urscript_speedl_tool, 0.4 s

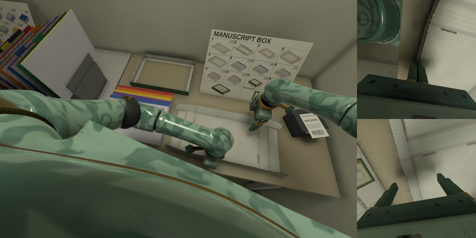R 338 615 319, 0 100 2, -22 2 -97, 103. L 125 651 145, 2 100 -1, 22 1 98, 1. Base. Camera 1477, 0 89 45, 100 0 0

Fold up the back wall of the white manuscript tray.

speedl(in_tool([-0.008, -0.003, 0.120, 0.00, 0.00, -0.02]), a=5) # right
rq_move(17) # right
speedl(in_tool([0.000, 0.000, 0.000, 0.00, 0.00, 0.00]), a=5) # left
rq_move(255) # left
set_base([0.000, 0.000, 0.000])
